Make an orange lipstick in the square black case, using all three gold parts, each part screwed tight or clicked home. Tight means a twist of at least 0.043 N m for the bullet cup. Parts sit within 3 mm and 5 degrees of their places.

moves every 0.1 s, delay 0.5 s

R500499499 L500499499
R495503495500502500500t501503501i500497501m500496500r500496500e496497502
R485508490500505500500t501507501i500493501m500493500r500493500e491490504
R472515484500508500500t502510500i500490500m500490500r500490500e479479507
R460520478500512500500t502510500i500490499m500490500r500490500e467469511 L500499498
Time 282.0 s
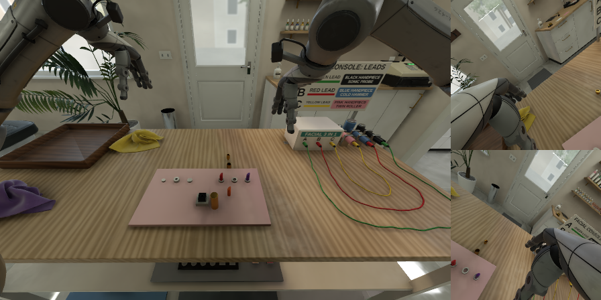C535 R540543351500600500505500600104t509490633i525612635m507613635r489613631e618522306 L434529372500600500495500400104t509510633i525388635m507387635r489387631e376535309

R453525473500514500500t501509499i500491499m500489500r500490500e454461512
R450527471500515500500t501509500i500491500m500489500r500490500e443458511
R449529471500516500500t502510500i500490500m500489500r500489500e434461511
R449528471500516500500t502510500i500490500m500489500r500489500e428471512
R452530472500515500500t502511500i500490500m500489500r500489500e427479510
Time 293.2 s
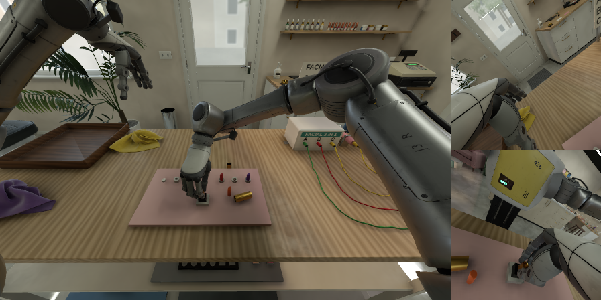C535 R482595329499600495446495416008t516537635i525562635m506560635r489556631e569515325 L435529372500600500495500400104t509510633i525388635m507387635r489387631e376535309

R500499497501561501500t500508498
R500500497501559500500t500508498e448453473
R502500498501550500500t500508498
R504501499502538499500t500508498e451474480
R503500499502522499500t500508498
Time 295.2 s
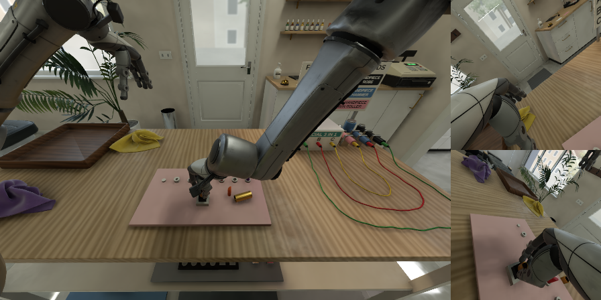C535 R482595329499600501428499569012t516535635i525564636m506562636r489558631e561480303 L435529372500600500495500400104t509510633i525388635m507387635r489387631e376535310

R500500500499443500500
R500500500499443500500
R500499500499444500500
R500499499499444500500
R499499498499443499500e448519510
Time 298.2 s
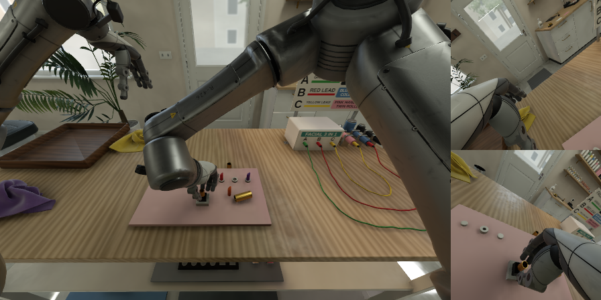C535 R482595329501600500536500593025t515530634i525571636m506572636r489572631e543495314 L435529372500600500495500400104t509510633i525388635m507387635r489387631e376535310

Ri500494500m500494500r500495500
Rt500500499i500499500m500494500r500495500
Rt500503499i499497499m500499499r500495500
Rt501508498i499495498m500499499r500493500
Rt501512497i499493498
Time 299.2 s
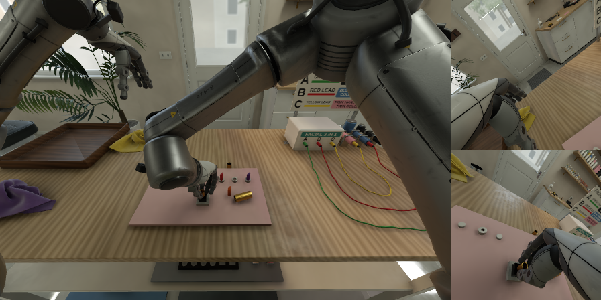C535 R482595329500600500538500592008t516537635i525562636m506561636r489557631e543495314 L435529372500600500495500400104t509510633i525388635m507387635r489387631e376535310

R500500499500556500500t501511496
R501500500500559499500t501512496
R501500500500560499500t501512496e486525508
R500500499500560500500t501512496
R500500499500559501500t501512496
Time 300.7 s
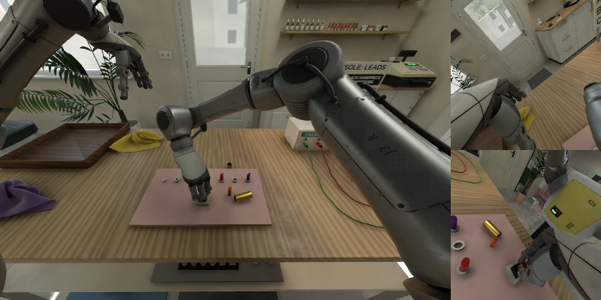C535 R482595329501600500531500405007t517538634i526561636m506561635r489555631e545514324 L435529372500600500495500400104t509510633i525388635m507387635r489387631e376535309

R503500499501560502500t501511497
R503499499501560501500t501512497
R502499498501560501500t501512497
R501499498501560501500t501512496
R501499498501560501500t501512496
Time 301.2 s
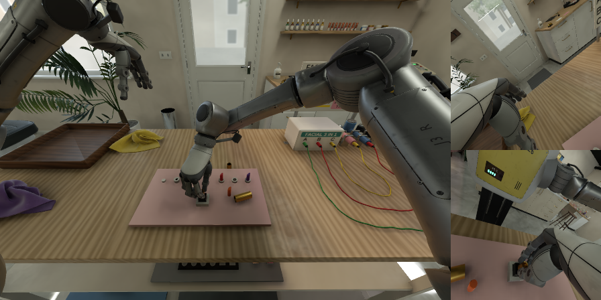C535 R482596330501600500433501426007t517538634i526561636m506561635r489555631e570508322 L435529372500600500495500400104t509510633i525388635m507387635r489387631e376535309

R502499498502560501500t501512496
R502499498502560500500t501512497
R501499499502559500500t500512497e438472470
R501499499502559499500t500512497e448488481
R503500498502560498500t500512496e450497486
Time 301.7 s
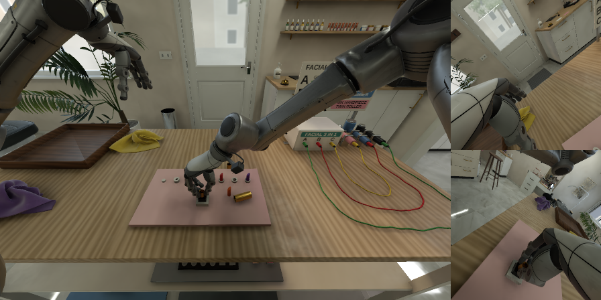C535 R482596330501600498402501521007t516538634i525561636m506561635r489555631e570488309 L434529372500600500495500400104t509510633i525388635m507387635r489387631e376535309

R504500498501560498500t500513496e446500485
R502500498501560498500t500512496e443503484
R500500497501556498500t500512496e459514500
R501500496501536498500t500512496e480516509
Rt500512496e493510507
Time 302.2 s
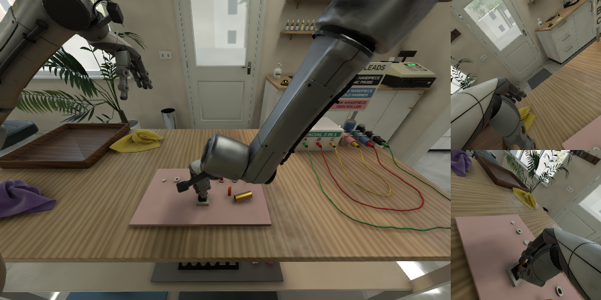C535 R482595330498600498460501591007t516538635i525561636m506561635r489555631e548476298 L435529372500600500495500400104t509510633i525388635m507387635r489387631e376535310

Rt500512496
R501499498t500512497
R500500498500500499500t500512497
Rt500512497
Rt500512496
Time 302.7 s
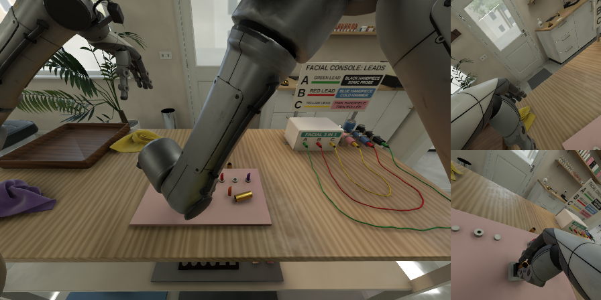C535 R483596329499600500551501586007t516538634i525561636m506561635r489555631e529479296 L435529372500600500495500400104t509510633i525388635m507387635r489387631e377535310

Rt500512496
Rt500509497i499494498m500497499
R501499499500498500500t500503499i500498499m500499499
R501499499500494500500t500499500i500501500m500501500
R502499499500480500500r500501500
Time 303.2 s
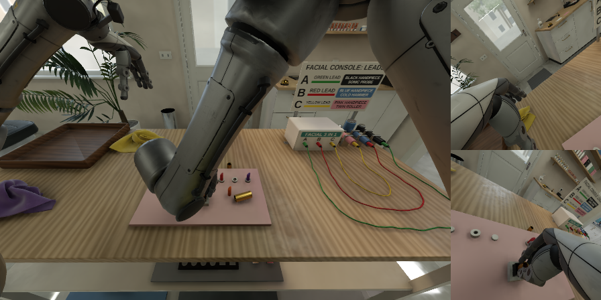C535 R482596329500600500551500586007t516538635i525561636m506561635r489555631e528479296 L435529372500600500495500400104t509510633i525388635m507387635r489387631e377535310

R502499500500465500500t500499500m500501500r500502500
R503499500500452501500t500499500i500501500m500501500
R502500500500445501500t500497500i500503500m500504500r500504500e563511526
R503500499500441501500t499494500i500507500m500507500r500509500
R502500499499440501500t499494500i500507500m500508500r500512500e572523525
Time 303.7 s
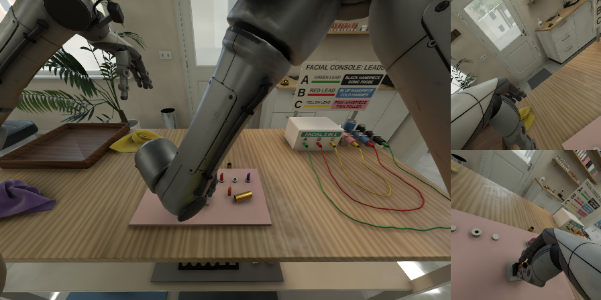C535 R482596329500600500548500588009t516537635i525563636m506562635r489555631e529479296 L435529372500600500495500400104t509510633i525388635m507387635r489387631e376535310

R502499500499441501500t499497499
R502499500500440501500r500507500
R502499500500440502500
R501499501499440502500
R501499501499441501500e492509508
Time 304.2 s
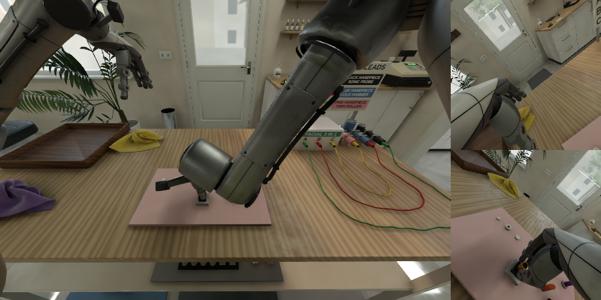C535 R482596330501600500459500591020t515532635i525568636m506568635r489563631e560484307 L435529372500600500495500400104t509510633i525388635m507387635r489387631e376535310

R500498500499440501500
R501499500499440500500
R501499500499441500500
R501500500499441499500
R500499500499440499500
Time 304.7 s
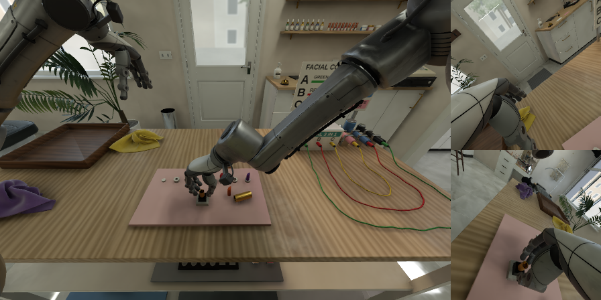C535 R482596330500600501401500510025t515530634i525571636m506571635r489572631e571490311 L434529372500600500495500400104t509510633i525388635m507387635r489387631e376535309

R499499499499441499500e449523510
R499499499500441499500
R500499498500441499500
R500499498500441499500e458518500
R500499498500440499500
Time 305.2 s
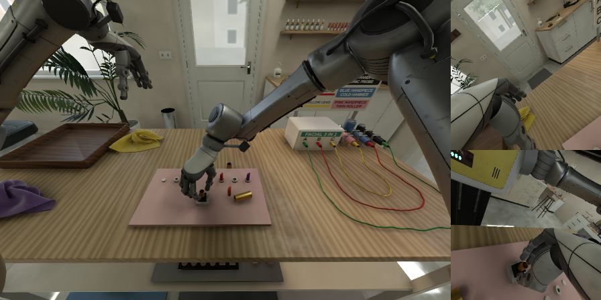C535 R482596330499600501441500419025t515530634i525571636m506571635r489572631e555499318 L435529372500600500495500400104t509510633i525388635m507387635r489387631e376535309

R500499498501440499500
R500499498501440499500
R500499498501440499500
R501499498501440499500e487491490
R501498498501441499500
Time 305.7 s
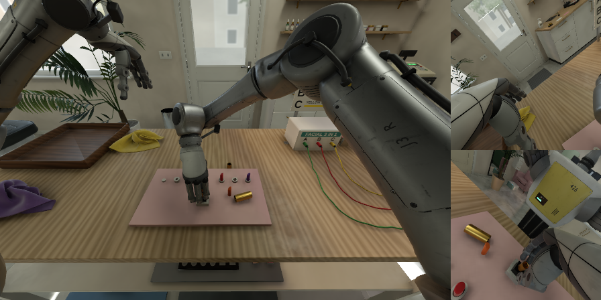C535 R482596330499600500531500405025t515530634i525571636m506571635r489572631e538506319 L435529372500600500495500400104t509510633i525388635m507387635r489387631e376535309

R501498498501441499500
R500498498501441500500
R501498498501440500500
R501498499501440500500
R502499499501441500500
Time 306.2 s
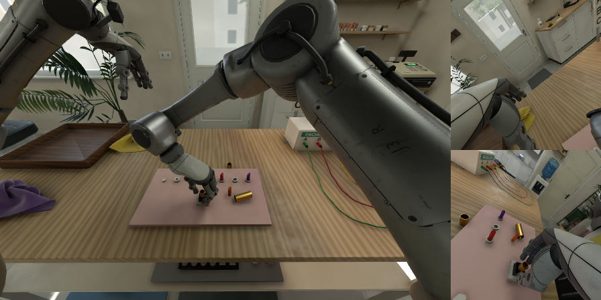C535 R482596330499600499599501490025t515530634i525571636m506571635r489572631e527501313 L435529372500600500495500400104t509510633i525388635m507387635r489387631e377535310

R501499499500443500500e537487501
R501498498500452500500
R501498498501464501500
R501498498501480501500
hold
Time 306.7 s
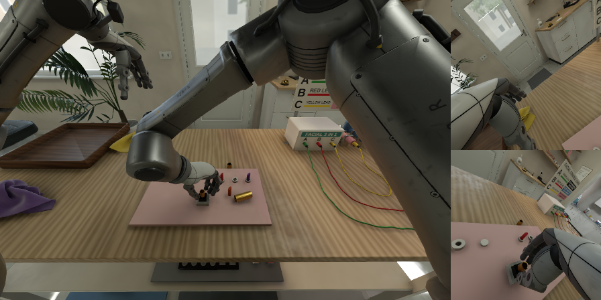C535 R483596330500600500559500581025t515530634i525571636m506571635r489572631e537492310 L435529372500600500495500400104t509510633i525388635m507387635r489387631e377535310

hold
R500499499500500500500
hold
hold
R502500499500501500500i500496499m500498500r500499500
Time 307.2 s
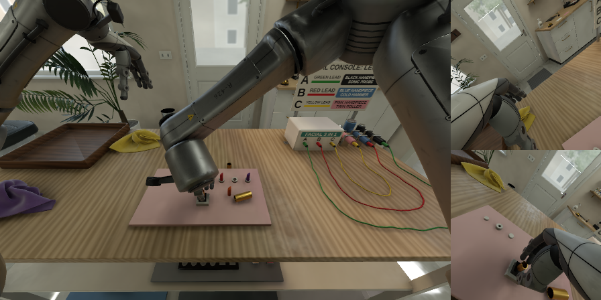C535 R483596329500600500499500600025t515530634i525571636m506571635r489572631e548489311 L435529372500600500495500400104t509510633i525388635m507387635r489387631e376535310

R502500499500503500500t501504500i500493499m500495500r500495500
hold
Rt500503501i500495500m500495500r500495500
Rt500502501i500496500m500495500r500495500
Rt500503500i500496500m500495500r500495500
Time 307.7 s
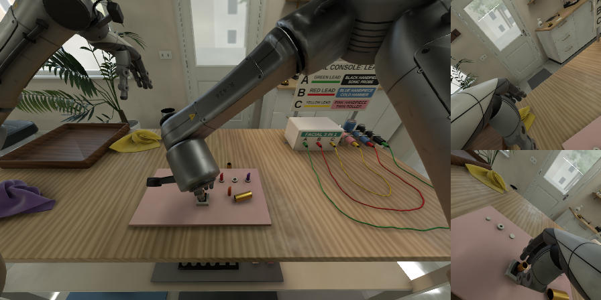C535 R483596329500600500499500600025t515530634i525571636m506571635r489572631e548489311 L435529372500600500495500400104t509510633i525388635m507387635r489387631e376535310

Rt501505500i500495500m500495500r500495500
Rt500501500i499500500m500495500r500495500
Rm500495500r500495500
Rt500503499i499498499m500497500r500495500
Rt501508498i500494499m500500499r500496500
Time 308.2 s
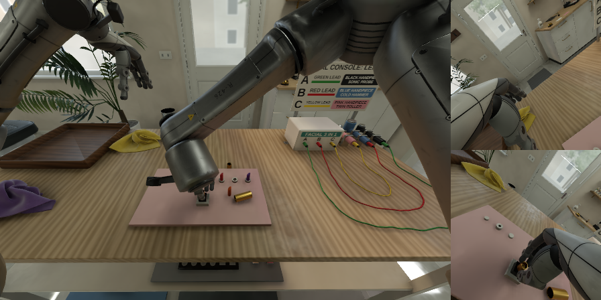C535 R483596329500600500501500600014t516534635i525563635m506565635r489565631e548489311 L435529372500600500495500400104t509510633i525388635m507387635r489387631e376535310

R501499499500503501500t501511497i499492498m500500498
R501499498500519501500t501510497i499493498
R500500498500537500500t501509498m500498499r500499500
R499500499500550499500t501509498e458510498
R499500499500557499500t501510497i498492497m500497499
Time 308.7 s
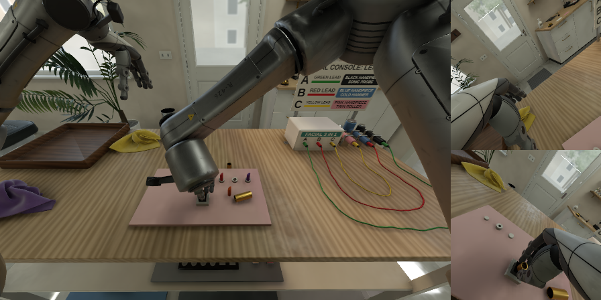C535 R483596329500600500501500600009t516535635i525562636m506558636r489557631e548489311 L435529372500600500495500400104t509510633i525388635m507387635r489387631e376535310

R499500499500559500500t501512497i498491497
R500500499500560500500t501512496
R500500500500560500500t501512497e481525508
R500500500500560500500t500512496
R499500500500560500500t500511496
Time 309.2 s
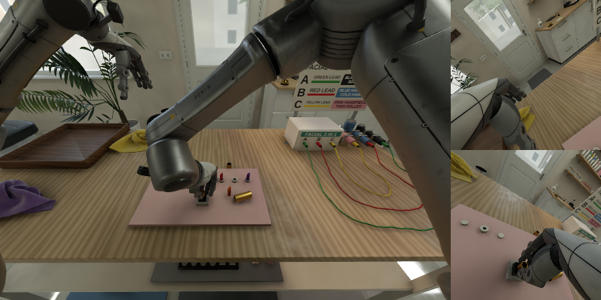C535 R483596329500600500552500585007t516537634i525562636m506559635r489554631e534493310 L435529372500600500495500400104t509510633i525388635m507387635r489387631e376535310

R500500500499559500500t500511496
R501500501499559500500t500511497i498490496e512522516
R501500501500560500500t500511497
R501500501500560501500t500511497
R502500500500560501500t500511497e537508514
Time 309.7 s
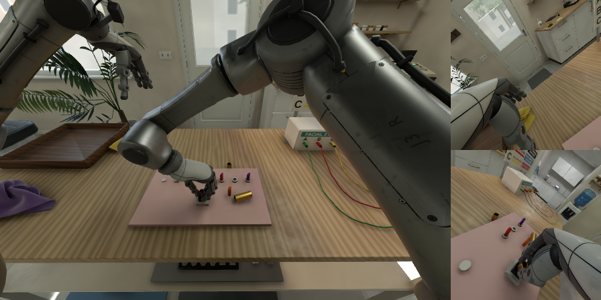C535 R482596329500600501600500497007t516538634i525562636m506559635r489554631e527504315 L435529372500600500495500400104t509510633i525388635m507387635r489387631e377535310

R503500501500560501500t500511497i499491497
R502500500500560501500t500512496
R503500500500560501500t500512496e551492502
R503499500500560501500t500512496
R503499500500560502500t500511497
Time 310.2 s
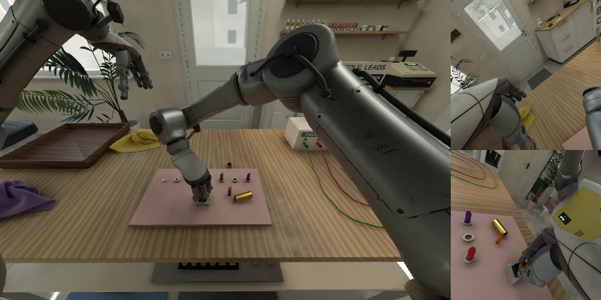C535 R482596330501600500556500417007t516537634i525562636m506558635r489554631e535511320 L435529372500600500495500400104t509510633i525388635m507387635r489387631e376535310

R503499500500560502500t500511497
R503499499500560502500t500511497e538478484
R503499499500560501500t500511497
R503499498501561501500t500511497
R502499498501560501500t500511497m500498500
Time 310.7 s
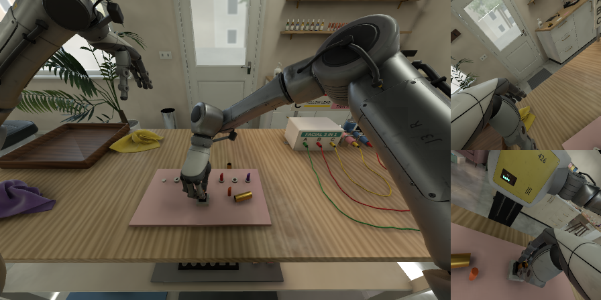C535 R482596330502600500447501415006t516538634i526562636m506559635r489554631e563505321 L435529372500600500495500400104t509510633i525388635m507387635r489387631e376535309

R502499498501560501500t500511497
R502499498501560500500t500511497
R501499497501560499500t499511497e450470478
R501500497501560499500t499511497e433469472
R501499498502560499500t499511497e429476471
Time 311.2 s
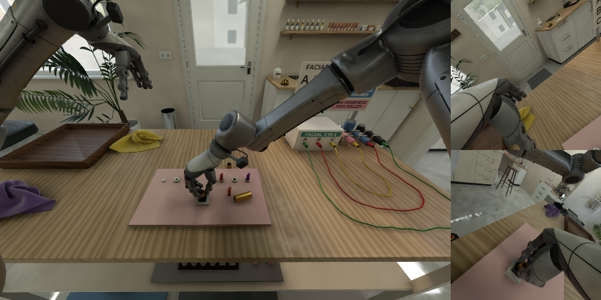C535 R482597330501600499400501504007t516538634i526562636m506559635r489554631e573491311 L434529372500600500495500400104t509510633i525388635m507387635r489387631e376535309

R501499498502560499500t499511497e430485472
R501500498502560498500t499511496e436496478
R500499498501557498500t499511496
R500500497501548498500t500512496e464512499
R500500497501536498500t499511497e486521517
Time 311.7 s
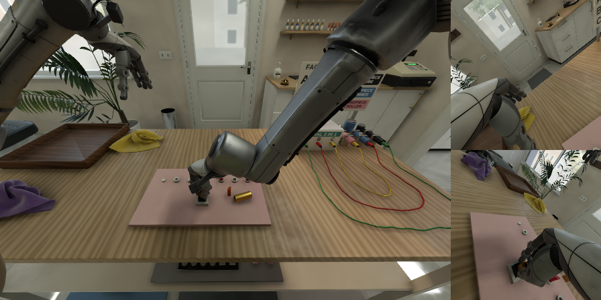C535 R482596330499600498454501589007t516538635i526562636m506559635r489554631e549477300 L434529372500600500495500400104t509510633i525388635m507387635r489387631e376535309

R501500498500521499500t499511497
Rt499511497
R501499498t499511497
Rt499511497
Rt499511497
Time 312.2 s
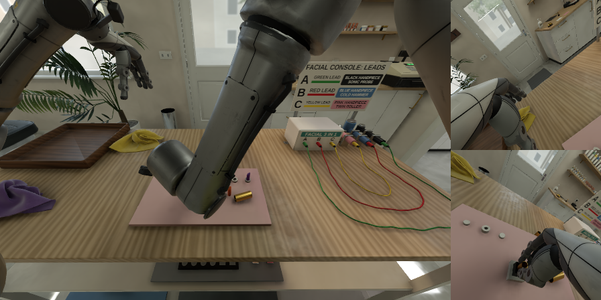C535 R483596330499600500545500589007t516538634i526562636m506559635r489554631e529479297 L435529372500600500495500400104t509510633i525388635m507387635r489387631e377535310

Rt499511497
Rt499508498i498493498m500498499
R501499499500498500500t500503499i499498499m500499499
R501499499500494500500t500499500i500501500m500501500
R501499499501483500500r500501500
